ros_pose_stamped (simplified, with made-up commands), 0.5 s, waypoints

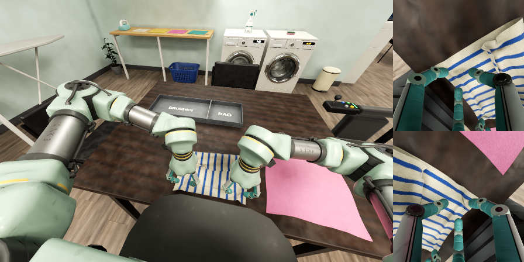R 352 -83 42, 0 0 -100, -100 -1 0, 45, tips 0 -31 147, 27 15 146, -27 15 147. L 352 110 43, 0 0 -100, 100 1 0, 45, tips 0 31 146, 27 -15 146, -27 -15 147. Base. Camera 106 17 537, 70 14 -70, 20 -98 0
right_pose: {position: {x: 0.3518, y: -0.0834, z: 0.0422}, orientation: {x: -0.709, y: 0.705, z: -0.001, w: 0.001}}
right_gripper: {position: 0.0453}
right_thumb: {thumb_x: 0.0000, thumb_y: -0.0306, thumb_z: 0.1467}
right_index: {index_x: 0.0266, index_y: 0.0153, index_z: 0.1465}
right_middle: {middle_x: -0.0266, middle_y: 0.0153, middle_z: 0.1469}
left_pose: {position: {x: 0.3520, y: 0.1097, z: 0.0425}, orientation: {x: 0.705, y: 0.709, z: 0.003, w: 0.000}}
left_gripper: {position: 0.0455}
left_thumb: {thumb_x: 0.0000, thumb_y: 0.0307, thumb_z: 0.1463}
left_index: {index_x: 0.0266, index_y: -0.0151, index_z: 0.1463}
left_middle: {middle_x: -0.0268, middle_y: -0.0154, middle_z: 0.1465}
base: {forward: 0.0000, left: 0.0000, turn_left: 0.000}

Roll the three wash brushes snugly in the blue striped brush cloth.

right_pose: {position: {x: 0.3378, y: -0.0837, z: 0.0145}, orientation: {x: -0.709, y: 0.705, z: 0.000, w: 0.000}}
right_gripper: {position: 0.0451}
right_thumb: {thumb_x: 0.0000, thumb_y: -0.0305, thumb_z: 0.1467}
right_index: {index_x: 0.0268, index_y: 0.0154, index_z: 0.1463}
right_middle: {middle_x: -0.0265, middle_y: 0.0148, middle_z: 0.1468}
left_pose: {position: {x: 0.3369, y: 0.1154, z: 0.0143}, orientation: {x: 0.705, y: 0.709, z: -0.001, w: 0.001}}
left_gripper: {position: 0.0457}
left_thumb: {thumb_x: 0.0000, thumb_y: 0.0300, thumb_z: 0.1466}
left_index: {index_x: 0.0262, index_y: -0.0147, index_z: 0.1465}
left_middle: {middle_x: -0.0270, middle_y: -0.0153, middle_z: 0.1464}
